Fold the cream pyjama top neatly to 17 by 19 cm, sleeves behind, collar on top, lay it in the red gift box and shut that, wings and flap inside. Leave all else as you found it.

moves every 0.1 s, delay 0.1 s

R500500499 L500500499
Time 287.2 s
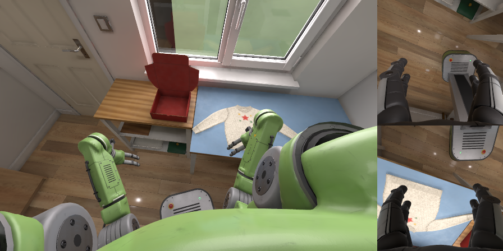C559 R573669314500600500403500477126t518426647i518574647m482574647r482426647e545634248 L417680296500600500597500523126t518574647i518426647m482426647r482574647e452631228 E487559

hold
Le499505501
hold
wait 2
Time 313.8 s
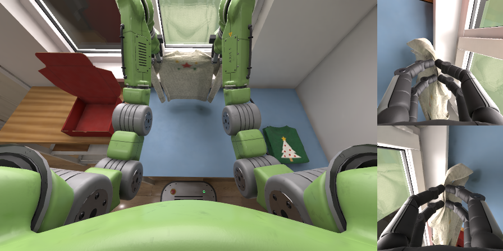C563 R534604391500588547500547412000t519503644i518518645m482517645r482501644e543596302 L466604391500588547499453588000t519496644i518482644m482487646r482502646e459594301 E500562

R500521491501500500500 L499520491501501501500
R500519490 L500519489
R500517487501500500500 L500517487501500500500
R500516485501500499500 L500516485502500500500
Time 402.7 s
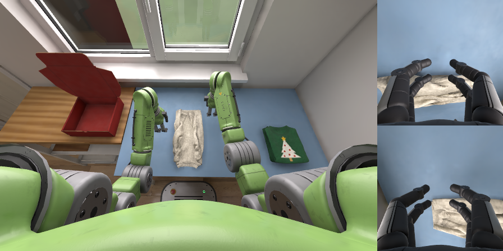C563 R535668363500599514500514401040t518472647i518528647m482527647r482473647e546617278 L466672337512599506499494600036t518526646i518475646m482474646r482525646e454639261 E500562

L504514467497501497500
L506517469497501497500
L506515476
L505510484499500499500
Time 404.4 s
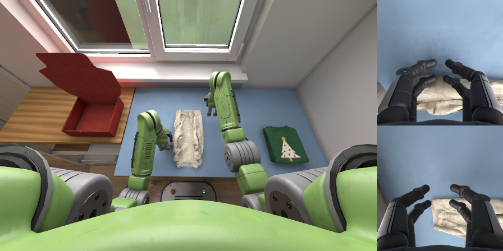C562 R535668363500599514500514401040t518472647i518528647m482527647r482473647e546617279 L474683315517599499500501600021t518519646i518483645m482483645r482517645e452643242 E500562

L510497499500500502500
L510497499500500502500i500499500
L509497499500500502500m500499500
L509496499500500502500
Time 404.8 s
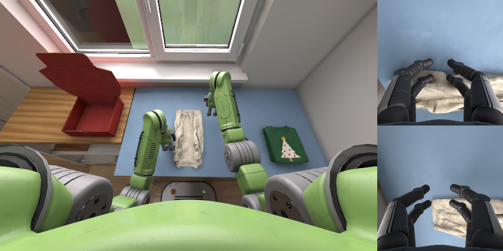C562 R535668363500599514500514401040t518472647i518528647m482527647r482473647e546617279 L478682315514599499500501600027t518522647i518478647m482479647r482522647e453643243 E500562

L509495499500500502500
L509495499500500502500
L507495500500500502500
L505496499
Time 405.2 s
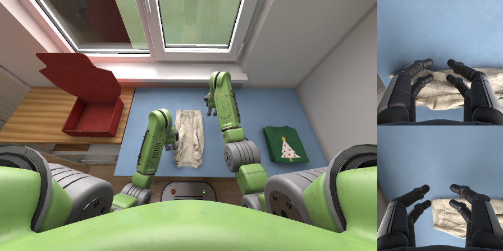C562 R535668363500599514500514401040t518472647i518528647m482527647r482473647e546617279 L481680315510599499500501600028t518522647i518478647m482478647r482522647e453643245 E500562

L504498499500500501500
hold
hold
L500499499
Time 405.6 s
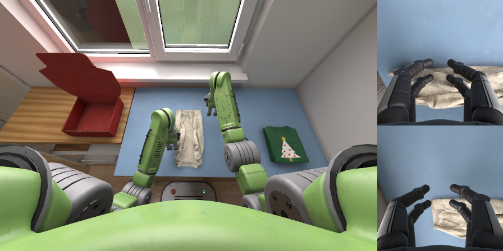C562 R535668363500599514500514401040t518472647i518528647m482527647r482473647e546617279 L483679315509600499500501600028t518522647i518478647m482478647r482522647e454642246 E500562

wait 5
R499498493t500503499i500497499m500497499r500503499 L500496499501500500500t500504500i500497500m500497500r500503500
R498497486501500500500t500508498i500489497m500489497r500511497 L501493499502500501500
R497496477502500500500t500502499i500497499m500497499r500503499 L501490498504500501500m500497500
R496495470503500500500t500507499i500490498m500490498r500510498 L502487496505500502500
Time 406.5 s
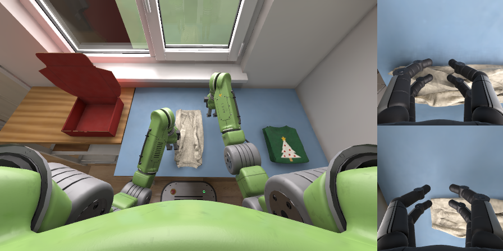C563 R534668360500599515500515401033t518475646i518524646m482524646r482476646e546617275 L483678315509600501500500600033t518525647i518476647m482476647r482524647e454642246 E500562

R494495464503500500500t500498501i500504502m500504502r500496502 L502487495505500502500r500501500
R493496460503500500500 L501490494506500502500
R493498459503500500500t500496501 L500494493506500502500
R494499459503500500500m500503500 L500499492506499502500
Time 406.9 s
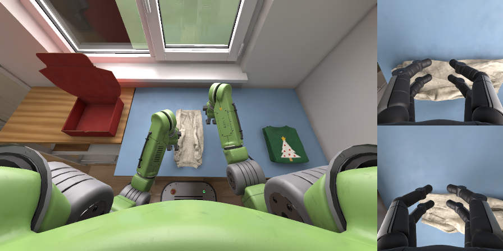C562 R532666348500598519500519402027t518478646i518521646m482521646r482479646e548621260 L483673314506600507500493600034t518525647i518475647m482475647r482525647e452642243 E500562

R493499459502500500500 L500501490506499501500
R493500459502500500500 L500500489506500501500
R493502459503500500500 L499499487507500501500
R493503459504500500500e517506461 L499499484507500501500e492499487
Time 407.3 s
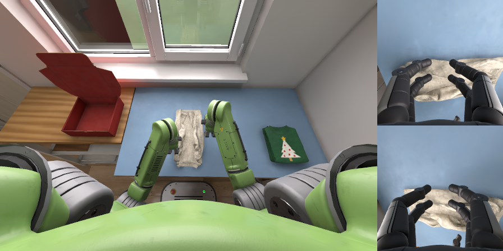C562 R529666329500597524500524403034t518475647i518525647m482525646r482475647e552622242 L483673310504598518499482598034t518526647i518475647m482475647r482525647e449643237 E500562

R493505458504500500500 L499500483506500501500e483499479
R493506458504500500500 L499501481507500501500
R493508460504500500500 L499500480507500501500
R493510460503500500500 L498500479506500501500
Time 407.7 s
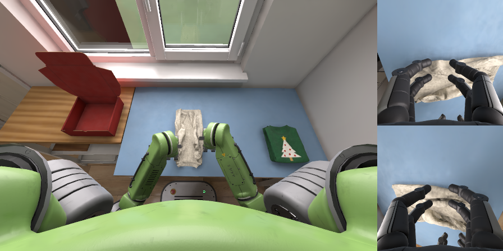C562 R526666311500595531500531405034t518475647i518525647m482525646r482475647e561622225 L483672304502596528499472596034t518526647i518475647m482475647r482525647e442641228 E500562

R494509464503500500500 L497500481505500501500
R495509469503500500500 L497501483505500501500e474489489
R496508477 L498501486504500500500e478489493
R497506485501500501500 L499501490502500500500e484492497
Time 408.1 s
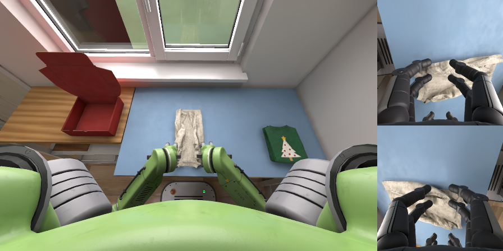C562 R523671296500593537500537407034t518475647i518525647m482525646r482475647e577621218 L482672296500593536500464593034t518526647i518475647m482475647r482525647e430638221 E500562

R498503492 L499500495
hold
Re497528504
hold
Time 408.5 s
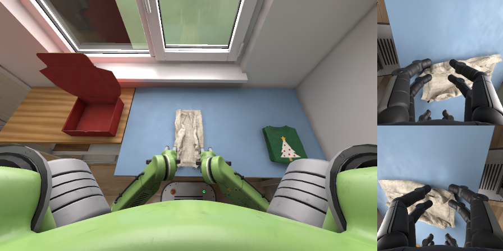C562 R523673291500593538500538407034t518475647i518525647m482525646r482475647e582621219 L481673293500593538500462593034t518526647i518475647m482475647r482525647e426637220 E500562

hold
hold
L500501500
L500501501
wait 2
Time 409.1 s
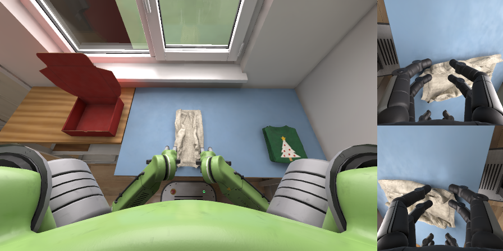C562 R522673291500593537500537407034t518475647i518525647m482525646r482475647e581621219 L481673293500593538500462593034t518526647i518475647m482475647r482525647e426637220 E500562

hold
R500500500499500500500e498504501 L500500499
R499501499498500500500e496507501 L500500499498500500500e502499501
R499502499497500500500e494507502 L501501499497500500500e505498501
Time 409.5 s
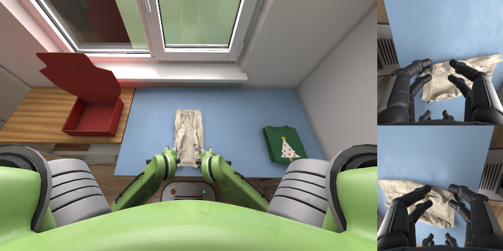C562 R522672291500593536500536407034t518475647i518525647m482525646r482475647e581621219 L481673293500593537500463593034t518526647i518475647m482475647r482525647e426636220 E500562

R499503499496500500500e492506502 L501503498496500500500e506499501
R499505498495500499500e491507502 L501505498495500500500e507501501
R498506499494500499500e490507503 L501506498494500500500e508501501
R499507499494500500500e490507502 L500507499494500500500
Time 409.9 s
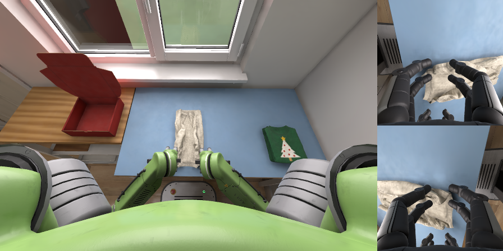C562 R522675290500595531500531405034t518475647i518525647m482525646r482475647e578625219 L482675292500595531500469595034t518526647i518475647m482475647r482525647e429637221 E500562

R499508499495500500500e491507501 L500508500495500500500
R499509500495500500500e492506502 L500509499495500500500
R500510500496500500500e493505501 L500509500496500500500
R500512500497500500500e496507500 L500511500e503501501
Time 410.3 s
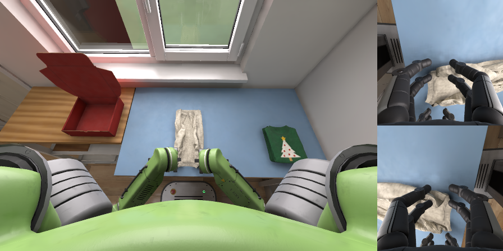C562 R521678290500597523500523403034t518475647i518525647m482525646r482475647e574628220 L482678291500597523500477597034t518526647i518475647m482475647r482525647e432638221 E500562

R500512500e498507500 L500512500498500500500e500498499
R500510500 L500511499e500497499
R500507500 L500508500e499499499
R500504500 Le499500500
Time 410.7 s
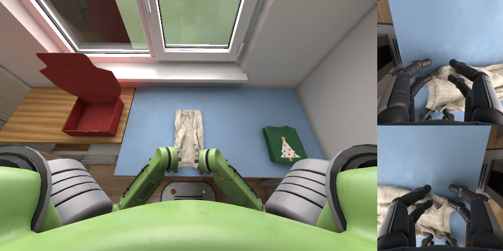C562 R522683290500598521500521402034t518475647i518525647m482525646r482475647e573630220 L482683291500598521500479598034t518526647i518475647m482475647r482525647e433638221 E500562

R500501500499500500500
hold
hold
hold
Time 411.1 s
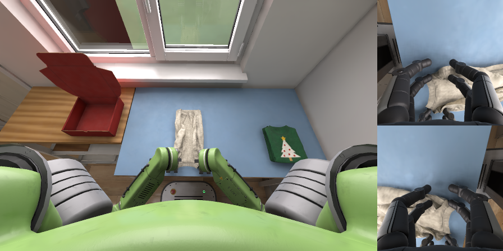C562 R522684290500598520500520402033t518475647i518524646m482525646r482475647e572630220 L482683291500598521500479598034t518526647i518475647m482475646r482525647e433638221 E500562

Rt500503500i500498500m500498501r500503500 Lt500496500i500503500m500502501r500497500
Rt500505500i500495500m500496500r500505500 Lt500494500i500505500m500504501r500494500
Rt500505500m500496500r500505500 Lt500494500i500505500m500505500
Rt500505500i500495500m500495500r500506500 Lt500494500i500505500m500505500r500494500
Rt500505500i500495500m500495500r500506500 Lt500494500i500505500m500506500r500494500
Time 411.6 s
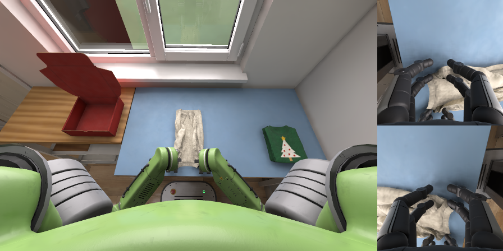C562 R522684290500598520500520402025t518480647i518521646m482522646r482479647e572630221 L482683291500598521500479598025t518520647i518479647m482477647r482521647e433638221 E500562

Rt500505500i500495500m500495500r500506500 Lt500494500i500505500r500494500
Rt500505500i500495500m500495500r500506499 Lt500494500i500505500m500506500r500494500
Rt500505500i500495500m500495500r500506499 Lt500494500i500505500m500506500r500494500
Rt500505500i500495500m500495500r500506499 Lt500494500i500505500m500506500r500493500
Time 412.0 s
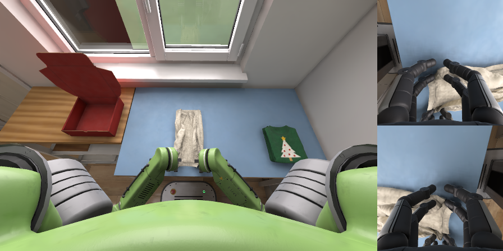C562 R522684290500598520500520402013t518486647i518515647m482517647r482484647e572630220 L482683291500598521500479598012t518512647i518485647m482482647r482516647e433638221 E500562

Rt500505500i500495500m500495500r500506500 Lt500494500i500506500m500506500r500493499
Rt500505500i500495500m500495500r500505500 Lt500494500i500506500m500507500r500492499
Rt500505500i500495500m500494500r500506500 L500501500t500494500i500506500m500507500r500492499
R500501500t500505500i500495500m500494499r500507499 L500502500t500495499i500506499m500507499r500493499
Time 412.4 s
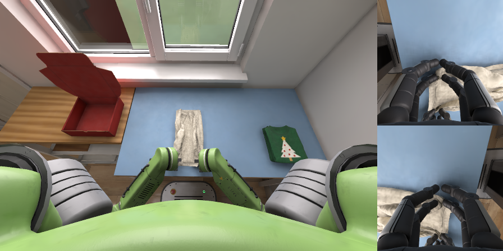C562 R522684290500598520500520402001t518492647i518509647m482512647r482488648e572630220 L482683292500598521500479598000t518505647i518491647m482488648r482510648e433638221 E500562

R500503500t500505500i500494500m500493499r500508499 Li500508499m500508499r500492499
Rt500506499i500493499m500493499r500504498 Li500509499m500508499r500497499
Rt500505499i500492499m500493499 Lt500494497i500508496m500507496r500491496
Rm500493499 Lt500484492i500522488m500521489r500477488
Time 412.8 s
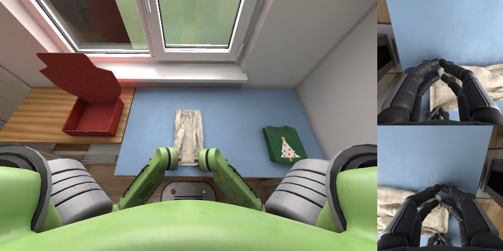C562 R521684290500598521500521402000t518495648i518508648m482507647r482489648e572630220 L482684292500598521500479598000t518504648i518492649m482491649r482509649e433638221 E500562

Rt500506497i500491496m500495498r500508497 Lt500473484i500535476m500534477r500463476
Rt500516492i500477488m500482490r500523490 Lt500467477i500544465m500544466r500454465
Rt500526484i500464475m500468478r500537478
Rt500533477i500455464m500459467r500546467
Ri500455464r500545467
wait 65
R501500500 L499499500
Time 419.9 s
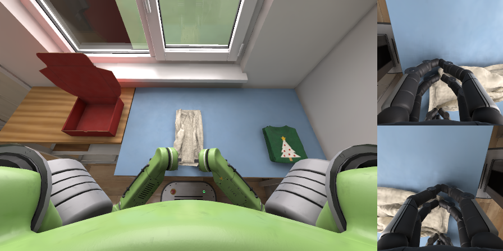C562 R521684290500598521500521402000t518497647i518506648m482505647r482489647e572630220 L482684292500598521500479598000t518502647i518493648m482492647r482508648e433638221 E500562

R501497500 L499496500
R500493501 L500493501
R500489503 L500489502m500544467
R500486504e495503503 L499486503499499501500
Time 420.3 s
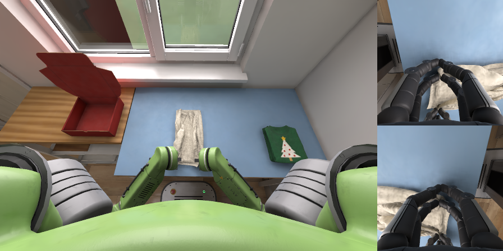C562 R522682290500598521500521402000t518497647i518506648m482505647r482490647e572630220 L482682292500598521500479598000t518502647i518493648m482492647r482508648e434638221 E500562

R500483505e493505504 L499484504
R500482507499500500500e490501506 L499483506498500500500e504499504
R500483508498500500500 L499483507
R500483509497500500500 L499483509497500500500
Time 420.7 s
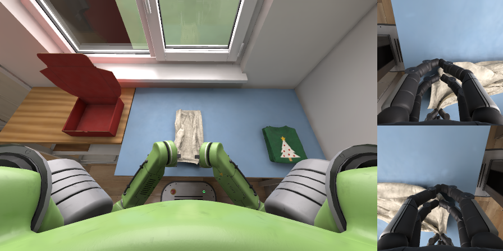C562 R522675293500598520500520402000t518497647i518506648m482505647r482490647e569632222 L481675294500598519500481598000t518502647i518493648m482492647r482508648e437638223 E500562

R500483509497500500500 L500483510497500500500
R501484511498500499500 L500484511498500500500
R501485511498500499500 L499485512498500500500
R500486512497500500500 L499486512497500500500
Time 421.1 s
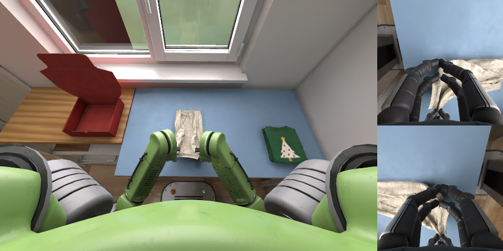C562 R522668297500599516500516401000t518497647i518506648m482505647r482490647e563630226 L481668298500599516500484599000t518502647i518493648m482492647r482508648e442637228 E500562

R500487512497500500500 L499487512497500501500
R500488513497500500500 L499488512497500501500
R500489514496500500500 L499489513496500500500
R500489515496500500500 L499490515496500500500
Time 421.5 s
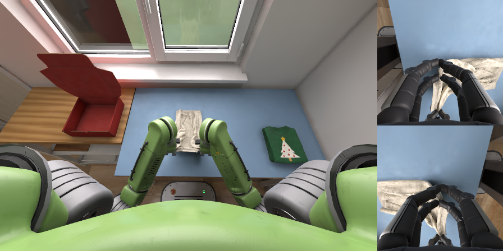C562 R522663303500599511500511401000t518497647i518506648m482505647r482490647e558628232 L481663304499599510500490599000t518502647i518493648m482492647r482508648e448633235 E500562

R500490516496500500500 L499490515496500500500
R500491517496500500500 L499490516496500500500
R500492517496500500500 L499491516496500500500
R501493515497500500500 L499493515497500500500
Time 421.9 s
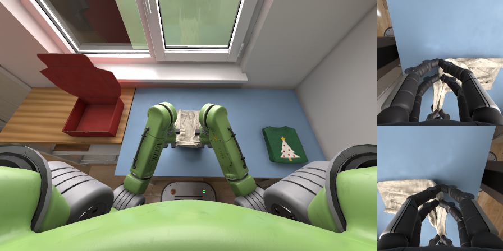C562 R522659309500600505500505400000t518497647i518506648m482505647r482490647e553623241 L480659309499600504500496600000t518502647i518493648m482492647r482508648e452627242 E500562

R500494512498500500500 L500495512498500500500
R500495509499500500500 L500496509499500500500
R500497506499500500500 L499497505499500500500
L500498502
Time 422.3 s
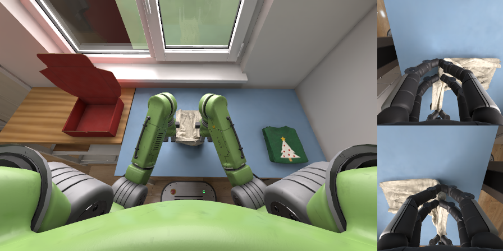C562 R522657315500600500500500400000t518497647i518506648m482505647r482490647e550620247 L480657315499600500500500600000t518502647i518493648m482492647r482508648e454622248 E500562

hold
L500499499
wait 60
Rm500460468
hold
hold
hold
hold
hold
hold
hold
hold
hold
hold
hold
hold
hold
hold
hold
hold
hold
hold
hold
hold
hold
hold
hold
hold
hold
hold
hold
hold
hold
hold
hold
hold
hold
hold
hold
hold
hold
hold
B503500500
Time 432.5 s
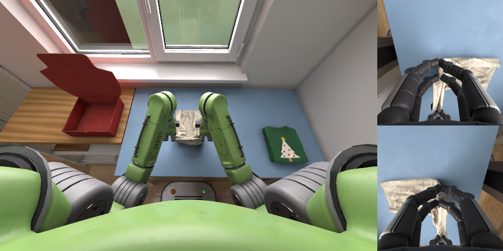C562 R522657315500600500500500400000t518497647i518506648m482504646r482489648e549619248 L480657316499600500500500600000t518502647i518493648m482492647r482508648e455621249 E500562

B512500500
L500500499 B525500500
B538500500
B547500501
